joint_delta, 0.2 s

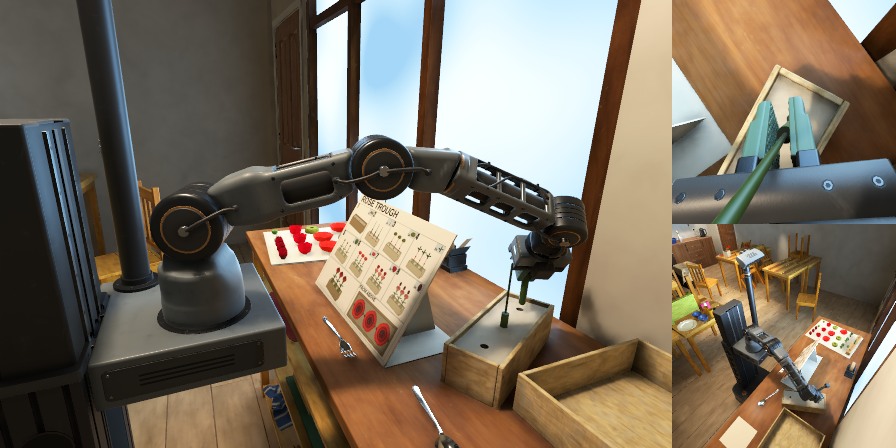R joints 19 67 46 43 68 81, 706 -102 167, 30 57 -77, 89 -46 0, 13. Torso joints 577. Base. Camera 41 -664 500, 36 89 -28, 93 -38 0

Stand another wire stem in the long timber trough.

R494512496504490498487 B500500500
